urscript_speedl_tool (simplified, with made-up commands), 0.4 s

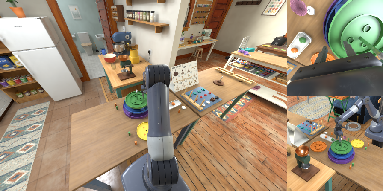R 31 597 640, 0 100 4, -100 0 -5, 55. Base. Head -30 42. Camera 749, 0 67 74, 100 0 0

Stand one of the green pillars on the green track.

speedl(in_tool([0.175, -0.046, -0.013, 0.11, -0.44, 0.82]), a=5)
rq_move(187)
set_base([0.000, 0.000, 0.000])
set_head([0.00, 0.00])
